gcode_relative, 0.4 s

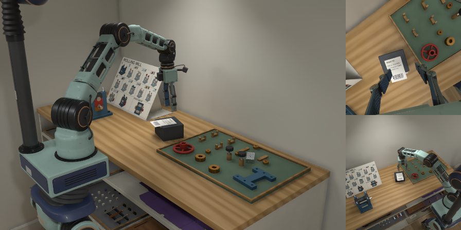R 620 196 178, 4 -5 -100, -32 -95 4, 78. Base. Camera -523 -1227 830, 59 72 -36, 77 -63 -1

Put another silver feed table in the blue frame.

G91 G1 X28.3 Y-103.6 Z-18.4 A-0.7 B-1.6 C-9.1 S78.5
